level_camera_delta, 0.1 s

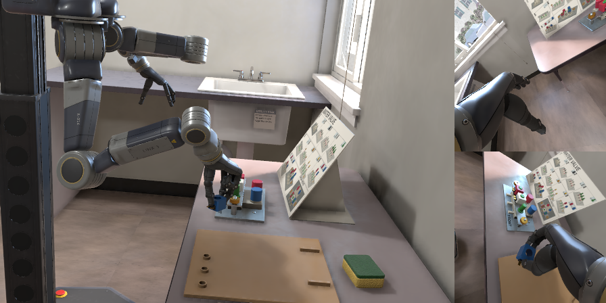R 9 451 1118, 0 100 0, 64 0 77, 29, tips 14 24 124, 23 68 126, 5 68 125, -10 42 56, -22 41 51. L -250 351 1808, 0 100 0, -99 0 -10, 96, tips 15 12 123, 21 -106 124, 4 -106 125, -13 -107 122, -28 -104 102. Base. Camera 556, 2 28 96, 100 -8 0

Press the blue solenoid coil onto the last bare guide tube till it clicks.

R510489522500518500485t506545479i497474490m500479491r500500500l501499500 L500500500 B500500500
